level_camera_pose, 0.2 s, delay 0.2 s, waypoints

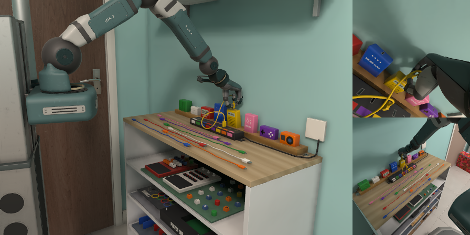R 252 268 1270, 19 98 4, 83 -18 52, 1, tips 18 35 107, 18 57 108, 7 45 63. Base. Camera 376, 0 24 97, 100 -1 0
R563567568519598504583482552001t500500500i500500500m500500500 B500500500

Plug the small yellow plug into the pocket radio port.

R563568567519598504583482552000t504527481i506475480m500500499
